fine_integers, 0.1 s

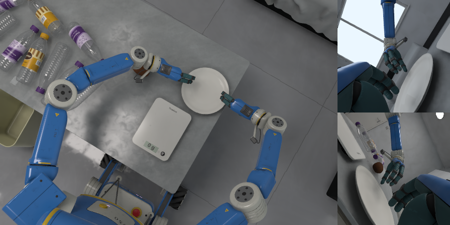R 711 -171 51, 32 50 -80, -6 86 51, 42, tips 15 18 124, 21 75 125, 4 76 125. L 707 28 52, 34 -49 -80, 3 86 -51, 42, tips 15 -18 125, 21 -75 126, 4 -76 125. Camera 357 -86 1356, 15 8 -99, 48 -88 0
71116,-17106,5120,380,27048,7620,4246,1521,1809,12440,2108,7547,12542,417,7563,12534,70724,2798,5204,-910,26975,-7500,4192,1521,-1840,12453,2110,-7507,12567,418,-7558,12509

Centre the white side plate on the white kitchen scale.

71158,-16820,3844,391,27045,7618,3355,1517,2238,12438,2109,7136,12541,417,7142,12534,70707,2956,3940,-913,26981,-7513,3141,1521,-2440,12453,2110,-6907,12567,417,-7132,12506
